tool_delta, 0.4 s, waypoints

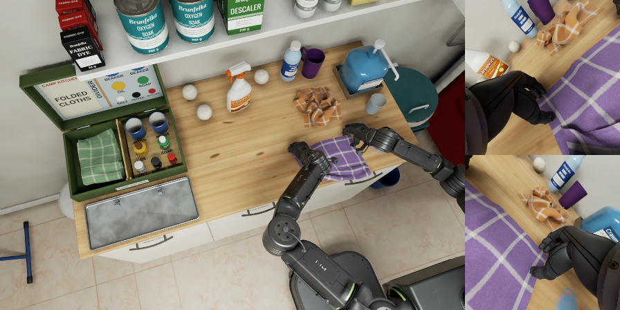R 478 1164 529, 0 100 0, -39 0 92, 38, tips 12 14 104, 18 65 105, 4 65 105, -10 65 102, -24 66 92. L 276 1164 456, 0 100 1, 29 1 -96, 38, tips 13 -14 105, 17 -64 105, 3 -65 105, -11 -65 102, -24 -67 91. Base. Camera 2077, 1 93 37, 100 -1 0

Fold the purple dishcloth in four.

R500500504t500500500i500500500m500500500l500500500 L500500505500500500501t500500499m501500500l500500500 B500500500
